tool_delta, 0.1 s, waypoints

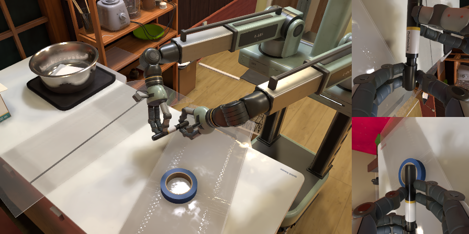R -46 708 704, 17 67 -72, -54 68 49, 9, tips 0 -13 144, 12 13 147, -12 14 147. L 25 723 745, -57 65 50, -36 -74 57, 12, tips 0 14 144, 12 -15 146, -12 -14 146. Camera 1706, 0 68 74, 100 0 0

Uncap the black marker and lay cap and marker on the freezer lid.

R508500503500500499491t500524487i500477488m500474487 L491499499500500500489t500473485i500522490m500522490
